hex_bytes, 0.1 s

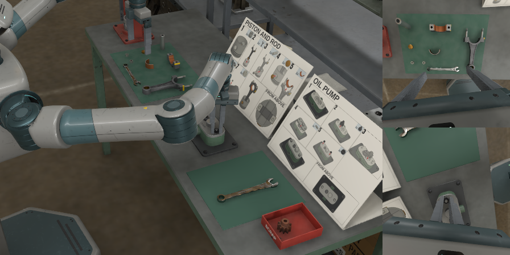R 111 1087 1395, 0 100 0, -100 0 0, 16. L -187 1005 1837, 0 100 0, 55 0 -83, 128. Base. Camera 1958, 1 61 79, 100 -2 0

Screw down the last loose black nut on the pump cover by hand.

8008008007FE802AB3FF7800800800800800800000800800800
